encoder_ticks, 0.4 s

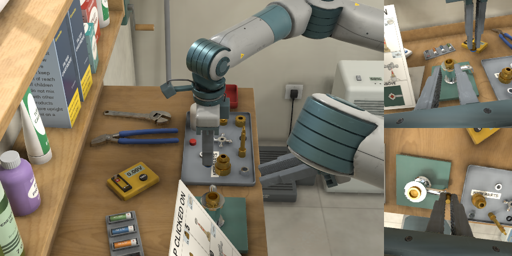R joints 102 10 -96 68 -78 91 -131, 701 -15 986, 0 -1 -100, 15 -99 0, 10. L joints 113 6 -117 137 46 -108 142, 566 44 1010, 90 14 -42, 16 -99 0, 26. Torso joints 640. Base. Camera 554 852 1775, 16 -76 -62, -98 -20 -1
3203,2161,956,2826,1157,3080,557,10,3329,2112,711,3611,2572,814,3667,26,640,0,0,2048

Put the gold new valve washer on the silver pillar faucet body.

3189,2078,960,2806,1152,3065,620,0,3329,2112,711,3611,2571,814,3667,26,640,0,0,2048
